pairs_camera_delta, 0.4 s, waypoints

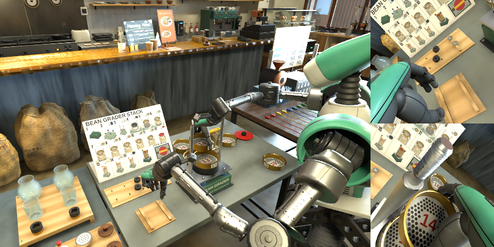R 75 82 1094, 2 90 43, -52 -36 78, 96, tips 15 -17 120, 21 114 119, 4 114 120, -13 112 119, -28 109 99. L -100 251 903, -2 89 45, 55 38 -74, 37, tips 15 -21 125, 24 -73 126, 6 -73 125, -10 -40 66, -21 -39 59. Base. Camera 790, 1 -89 -45

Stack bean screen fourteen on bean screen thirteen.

R: position x=+14 y=+32 z=-10 rotation rx=-0.1 ry=+0.1 rz=+0.0 thumb thumb_x=+0 thumb_y=+16 thumb_z=+4 index index_x=-1 index_y=-15 index_z=+5 middle middle_x=+0 middle_y=-5 middle_z=+1 ring ring_x=+0 ring_y=+0 ring_z=+0 | L: position x=+1 y=+0 z=+0 grip=-1 thumb thumb_x=+0 thumb_y=+0 thumb_z=+0 index index_x=+0 index_y=+0 index_z=+0 middle middle_x=+0 middle_y=+0 middle_z=+1 ring ring_x=+0 ring_y=+0 ring_z=+0 little little_x=+0 little_y=+0 little_z=-1 | base forward=+0 left=+0 turn_left=+0.0
